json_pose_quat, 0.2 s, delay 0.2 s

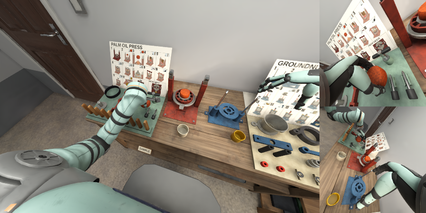R 466 -254 293, -1 0 -100, 50 87 0, 81, tips 13 -10 103, 18 89 104, 3 90 105. L 462 232 105, 0 1 -100, -90 -44 0, 52, tips 13 -7 105, 18 -72 105, 3 -72 105. Base. Head 18 46. Camera 150 24 569, 54 21 -81, 30 -95 -5
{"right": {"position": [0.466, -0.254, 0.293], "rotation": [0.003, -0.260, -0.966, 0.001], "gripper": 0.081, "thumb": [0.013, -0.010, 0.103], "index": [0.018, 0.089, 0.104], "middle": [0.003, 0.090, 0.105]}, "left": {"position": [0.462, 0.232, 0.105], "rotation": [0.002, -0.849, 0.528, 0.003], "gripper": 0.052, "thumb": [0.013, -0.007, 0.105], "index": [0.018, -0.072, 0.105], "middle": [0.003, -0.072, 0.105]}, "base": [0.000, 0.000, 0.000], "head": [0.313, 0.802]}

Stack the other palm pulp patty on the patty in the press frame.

{"right": {"position": [0.466, -0.255, 0.293]}, "left": {"position": [0.487, 0.136, 0.125], "rotation": [0.000, -0.800, 0.600, 0.001], "gripper": 0.037, "thumb": [0.013, -0.012, 0.105], "index": [0.017, -0.069, 0.105], "middle": [0.004, -0.070, 0.105]}, "head": [0.311, 0.802]}
